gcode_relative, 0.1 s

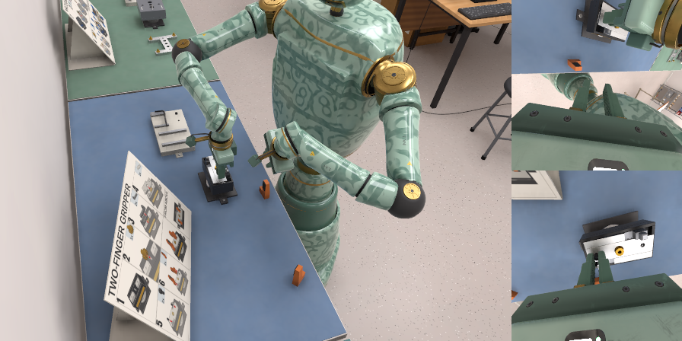R 415 -22 98, 0 0 -100, -34 -94 0, 8. L 328 92 201, -19 -53 -82, -28 -78 57, 25. Base. Camera 948 716 1040, -47 -52 -71, -78 62 7

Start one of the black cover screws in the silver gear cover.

T1 G91 G1 X0.4 Y0.5 Z-1.7 A0.0 B0.0 C0.0 S0.1
